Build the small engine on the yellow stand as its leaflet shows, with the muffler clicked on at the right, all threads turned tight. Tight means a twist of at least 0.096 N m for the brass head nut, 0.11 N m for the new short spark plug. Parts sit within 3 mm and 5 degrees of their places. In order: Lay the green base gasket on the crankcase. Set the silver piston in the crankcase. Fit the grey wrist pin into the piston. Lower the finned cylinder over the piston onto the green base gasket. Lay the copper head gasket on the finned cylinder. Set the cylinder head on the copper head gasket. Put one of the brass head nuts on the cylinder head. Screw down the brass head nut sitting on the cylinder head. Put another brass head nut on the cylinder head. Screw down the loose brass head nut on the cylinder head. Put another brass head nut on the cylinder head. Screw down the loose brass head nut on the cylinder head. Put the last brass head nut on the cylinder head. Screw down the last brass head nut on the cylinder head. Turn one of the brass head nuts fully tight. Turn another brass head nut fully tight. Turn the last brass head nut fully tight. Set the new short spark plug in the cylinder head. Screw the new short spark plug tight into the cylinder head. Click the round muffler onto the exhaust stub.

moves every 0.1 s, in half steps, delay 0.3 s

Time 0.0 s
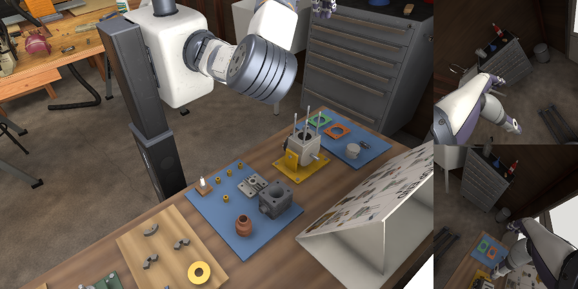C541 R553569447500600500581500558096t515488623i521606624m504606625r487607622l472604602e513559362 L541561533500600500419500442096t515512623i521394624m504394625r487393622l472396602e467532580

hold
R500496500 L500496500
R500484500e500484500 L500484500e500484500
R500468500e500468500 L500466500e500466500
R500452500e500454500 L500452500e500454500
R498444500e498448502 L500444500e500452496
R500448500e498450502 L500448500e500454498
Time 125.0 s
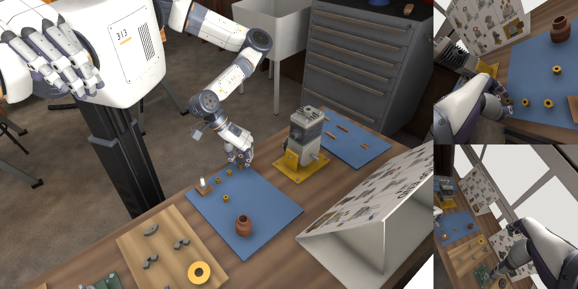C541 R440543341500600500591500458096t515488623i521606624m504606625r487607622l472604602e346533334 L502659404500600500408500539010t515471625i515435626m506457574r490460566l479461560e523602484

Lt500498499i500504499
Lt501494498i501507497r500500499l500500499
Lt501489496i502510496m500500497r500500497l501500497
Lt501487496i502512496
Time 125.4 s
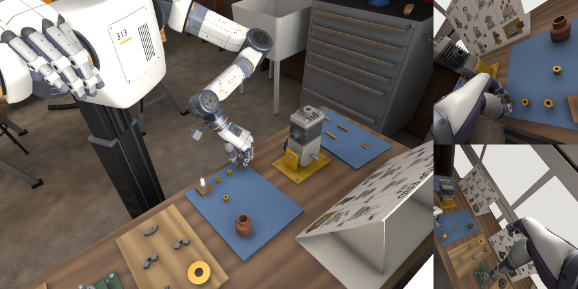C541 R440543341500600500591500458096t515488623i521606624m504606625r487607622l472604602e346533334 L502659404500600500408500539003t515467625i516441627m506457574r490460566l479461560e523601484

Lm500500497r500500497l501499497
Lm500500497r500500497l501500497
Lm500500497r500500497l500500498
Lm500500497r500500497l500500498
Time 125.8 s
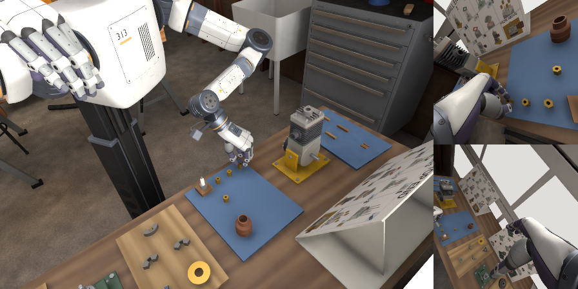C541 R440543341500600500591500458096t515488623i521606624m504606625r487607622l472604602e346533334 L502659404500600500408500539001t515466624i516442626m506457571r490460563l479461556e523601484

L500494500
L504468500m500500497r500499497l500499498e510480500
L510438502500496500500e516466498
L522412503498492500500m500500497l500499498e520458501
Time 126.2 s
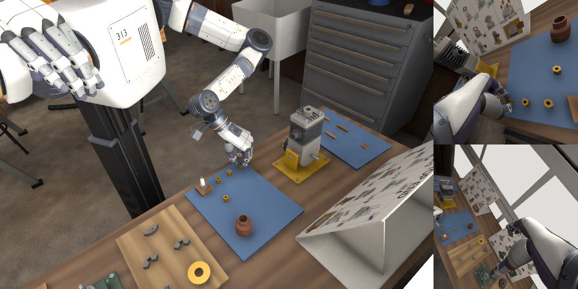C541 R440543341500600500591500458096t515488623i521606624m504606625r487607622l472604602e346533334 L502658404500600500408500539002t515466624i516442626m506457568r490460559l479460554e523601484

L532400507500488500500e520456503
L538394507500486500500m500499498r499499499l500499499e520450503
L540396507502484500500e520442497
L540396507502484500500e526414497
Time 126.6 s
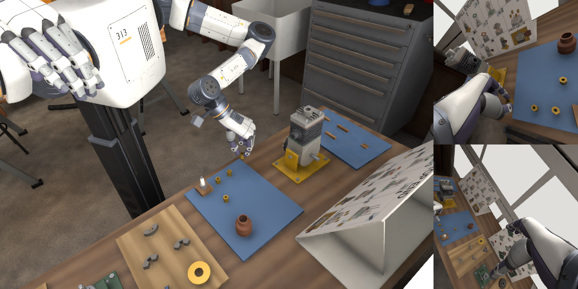C541 R440543341500600500591500458096t515488623i521606624m504606625r487607622l472604602e346533334 L506642405500600499406500534002t515466624i516442626m506457564r490459557l478459552e527594484

L542394507500484500500m500499499r500498499e526388499
L546394507500484500500e522370507
Re500500500 L550402509500480500500e512366512
L564416512500474500500e503372520
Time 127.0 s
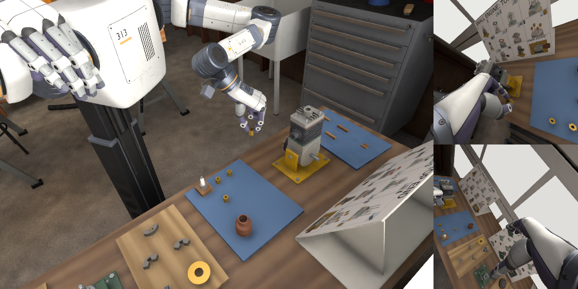C541 R440543341500600500591500458096t515488623i521606624m504606625r487607622l472604602e346533334 L514621406500600500403500523002t515466624i516442626m506455563r490458556l478459551e532577484

L582432514500468500500e495388524
L598454517502464500500e495432524
L606478517502460500500e498476512
L606502519500460500500e500504504
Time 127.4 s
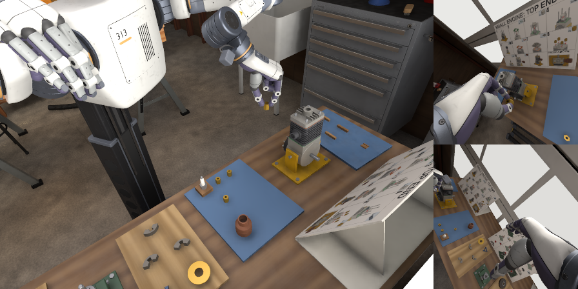C541 R440543341500600500591500458096t515488623i521606624m504606625r487607622l472604602e346533334 L530602409500600500400500502003t515466624i516442626m507455563r490457556l478458551e533551488

L600518519500462500500e502514502
L570536514500474500500e504524500
L532546505500488498500e504526496
L508536500500496498500e502518498
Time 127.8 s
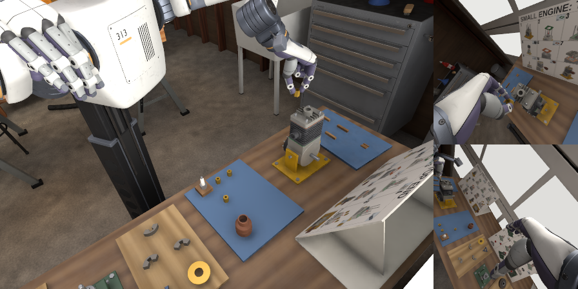C541 R440543341500600500591500458096t515488623i521606624m504606625r487607622l472604602e346533334 L549602413499600500402500478003t515466624i516442626m507455563r490457556l478458551e533549490

hold
hold
hold
L502508502
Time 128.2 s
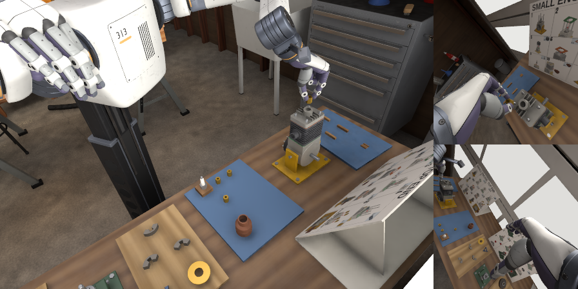C541 R440543341500600500591500458096t515488623i521606624m504606625r487607622l472604602e346533334 L553608413500600500404500472003t515466624i516442626m507455563r490457556l478458551e533553489

L502518502
L502520500
L500516500
L500508500
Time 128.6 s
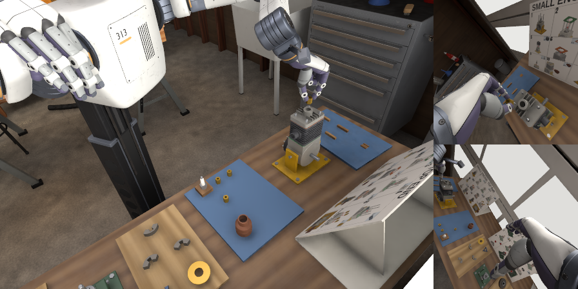C541 R440543342500600500591500458096t515488623i521606624m504606625r487607622l472604602e346533334 L553610413500600500404500472003t515466624i516442626m507455563r490457556l478458551e533554489

hold
hold
L500500500500538500500
L500500500500574500500t503488497e500492568
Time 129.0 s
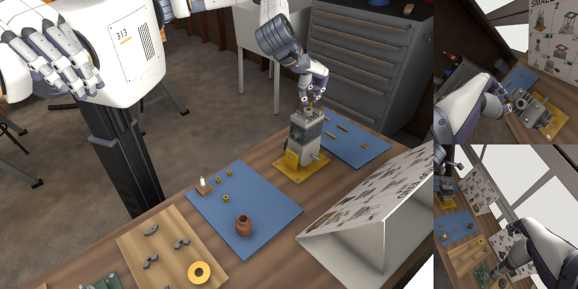C541 R440543341500600500591500458096t515488623i521606624m504606625r487607622l472604602e346533334 L553612413500600500404500472003t515466624i516442626m507455563r490457556l478458551e533555489

L500500500500592500500
L500500500500596500500
L500500500500596500500e490502580
L500500498500596500500t500488496
